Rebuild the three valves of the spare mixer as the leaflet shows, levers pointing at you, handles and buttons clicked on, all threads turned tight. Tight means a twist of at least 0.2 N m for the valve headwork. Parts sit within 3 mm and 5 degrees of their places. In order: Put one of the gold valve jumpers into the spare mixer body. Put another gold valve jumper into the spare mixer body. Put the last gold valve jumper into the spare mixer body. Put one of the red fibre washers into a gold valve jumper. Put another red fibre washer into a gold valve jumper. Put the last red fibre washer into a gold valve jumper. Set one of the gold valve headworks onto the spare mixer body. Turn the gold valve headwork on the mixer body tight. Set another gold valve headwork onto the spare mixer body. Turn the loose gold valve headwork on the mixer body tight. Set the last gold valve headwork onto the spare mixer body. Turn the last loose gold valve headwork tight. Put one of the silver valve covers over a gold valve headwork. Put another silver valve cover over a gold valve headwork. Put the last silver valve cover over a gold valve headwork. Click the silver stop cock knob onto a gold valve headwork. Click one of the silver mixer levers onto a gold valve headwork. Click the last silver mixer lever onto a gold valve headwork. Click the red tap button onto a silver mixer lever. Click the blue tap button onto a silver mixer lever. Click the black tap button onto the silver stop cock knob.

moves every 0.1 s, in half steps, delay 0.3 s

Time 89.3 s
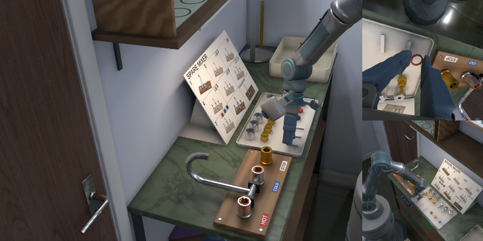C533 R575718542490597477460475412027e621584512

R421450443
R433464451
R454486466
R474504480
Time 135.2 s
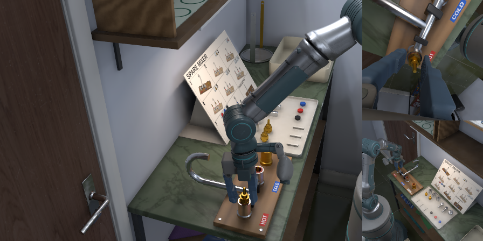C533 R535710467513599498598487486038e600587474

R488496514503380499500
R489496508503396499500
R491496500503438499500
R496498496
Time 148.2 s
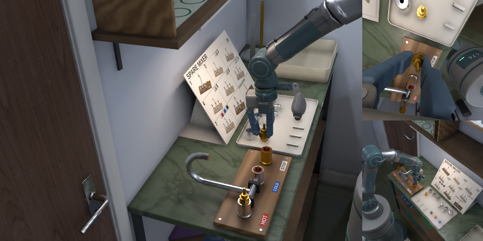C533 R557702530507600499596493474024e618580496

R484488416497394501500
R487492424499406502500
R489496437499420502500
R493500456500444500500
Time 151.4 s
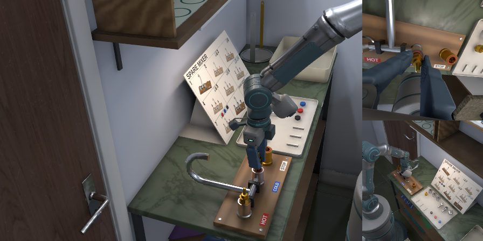C533 R546706504506599510550489586024e613580484

hold
hold
R505502498500522500500
R508502497500548500500
R510502494500582500500
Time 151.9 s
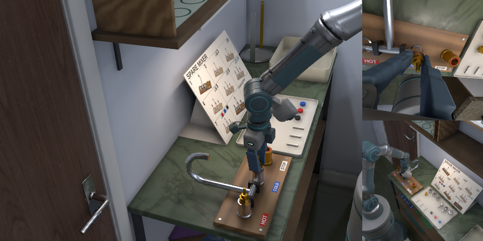C533 R546708504506599510550489586024e612581485

R510502489500604500500
R509502487500620500500
R507502486500626500500
R503502486500630500500
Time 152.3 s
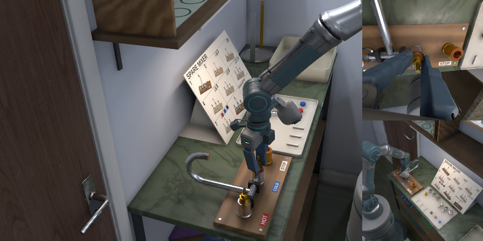C533 R547708503508599507573489567024e611581485

R500500487500630500500
R496500487500628500500
R493500487500628500500
R491500491500628500500
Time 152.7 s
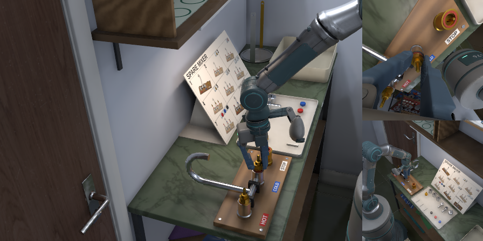C533 R548708501511599499599489489024e610582486

R488500492500628500500
R488500496500628500500
R487500500500630500500
R487500503502628501500
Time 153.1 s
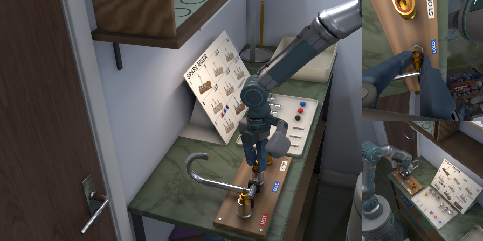C533 R546708498506599490555489417024e611582487

R487500507502628501500
R488498510500628500500
R492498512501628503500
R496498513502626501500
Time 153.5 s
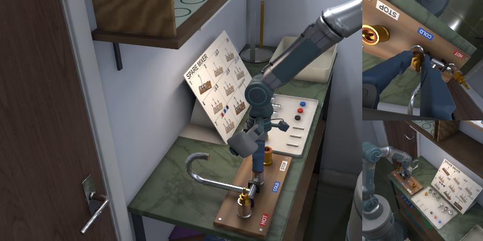C533 R543708498497599489470489405024e613581487

R497498514502624501500
R501498516502622501500
R504498515502620501500
R506498514502620501500
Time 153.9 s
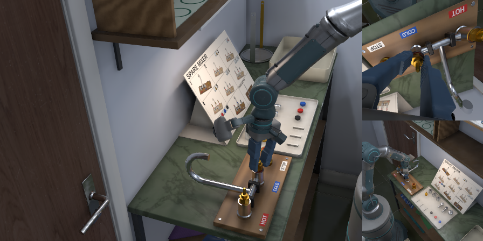C533 R541708499490599496408489463024e615580486

R509498513500622500500
R513498511500624500500
R513496509502624501500
R513496506500590500500
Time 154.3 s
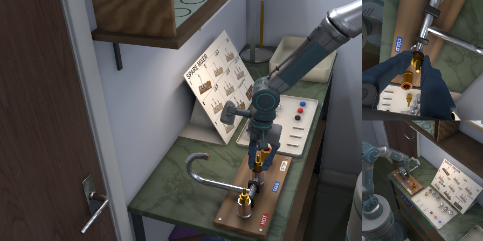C533 R541709502490599505411489544024e615580485

R507496504500544500500
hold
hold
R502498501501500498514
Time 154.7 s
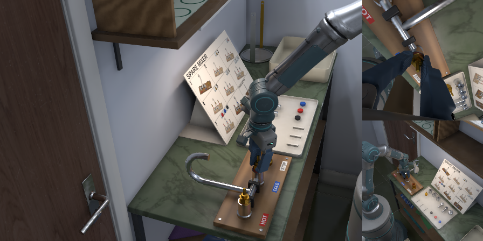C533 R543709504496599510469489594024e614580484

hold
hold
hold
hold
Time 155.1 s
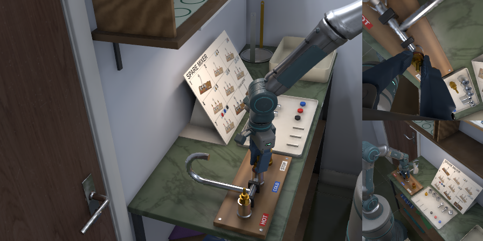C533 R543709504497599510473489596024e614580484

R504496500497500501500
R504496500494500499500
R504498502492500498500
R501498503496498500500
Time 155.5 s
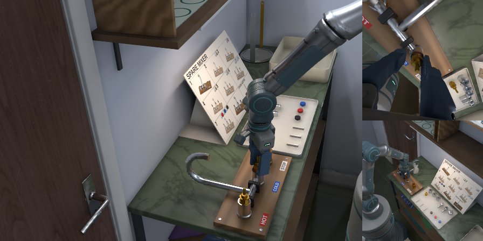C533 R543709504498599511473489596038e613580484

R496498503497484501500
R496496500500464500500
R492498498500434500500
R489498495500406500500
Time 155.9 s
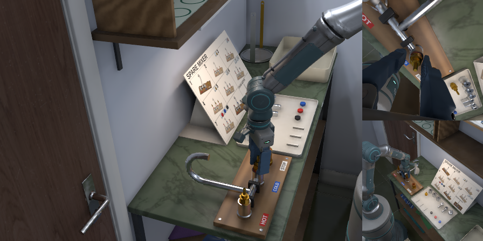C533 R543709505498600507472493596038e613581486

R489498490499388502500
R489498486499380502500
R496498482499378502500
R499496479500378500500
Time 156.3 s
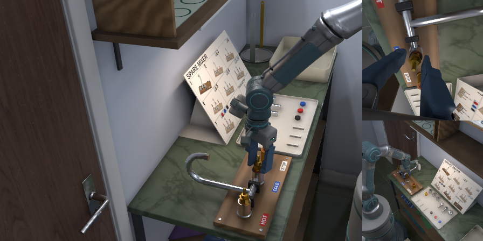C533 R541709504496600505429494570038e613581486

R504496479500380500500
R505496480499380502500
R511498483497378501500
R515498483497378501500
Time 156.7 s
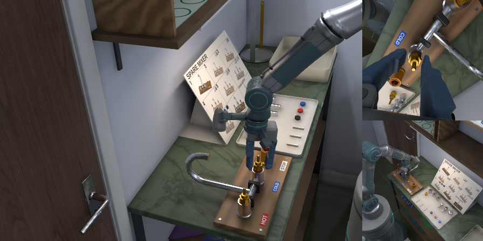C533 R540709501494600500400494494038e613581486

R518498487498378499500
R521498490500380500500
R521498495500380500500
R523498498498378499500
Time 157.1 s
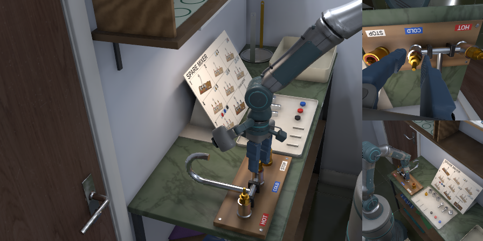C533 R541709497496600495438493421038e613581486

R521496502498378499500
R521496506498378499500
R520498510500380500500
R518498513500380500500
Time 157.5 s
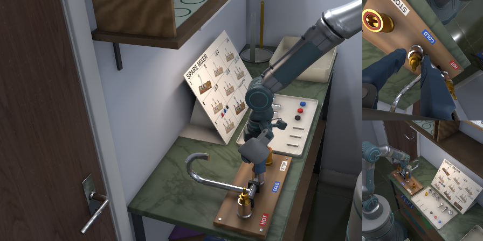C533 R545709496501600493518493402038e613581486

R514498516500380500500
R511496519501378498500
R506498519501378498500
R500498518500378500500
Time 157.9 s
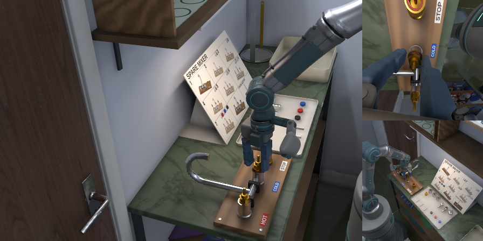C533 R549709498506600496585493448038e613580486

R496498518500380500500
R490496515502382501500
R491498509502412501500
R494498499500458500500
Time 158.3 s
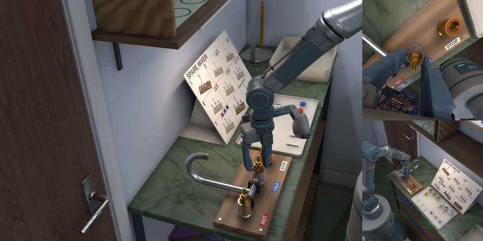C533 R549709502507600501595493530038e613581486

R497498496500490500500
hold
hold
hold
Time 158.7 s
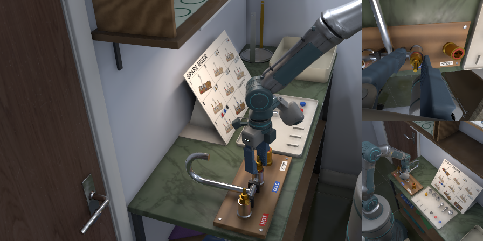C533 R547709504505600504569493572038e612581486

R503498499500500500462
hold
hold
R504498500
hold
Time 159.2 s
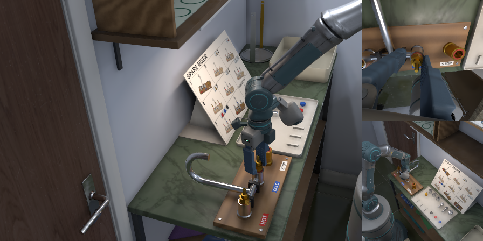C533 R547709503505600505569493572036e612581486

hold
R504498500500508500500
R505498498500526500500
R507498495500550500500
R509498491500582500500
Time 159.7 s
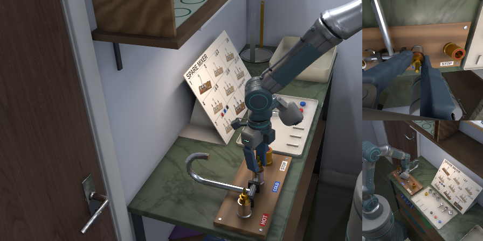C533 R546709503505600505569493572024e612581486

R508498488500604500500
R506498487502616501500
R503498486502620501500
R500498487500622500500
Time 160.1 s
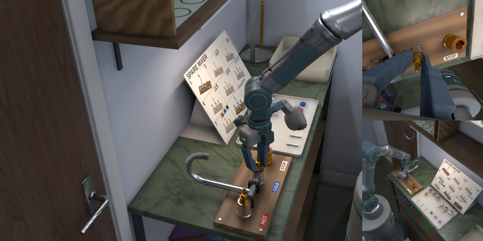C533 R547709503507600503589493545024e612581486

R497498487499620502500
R495498488499620502500
R492498489500622500500
R490498493500622500500
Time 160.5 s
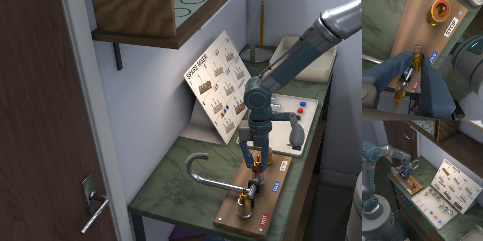C533 R547709500507600498594493465024e612581486

R488498496501620503500
R487498498502620501500
R487498503502622501500
R488498505501622503500
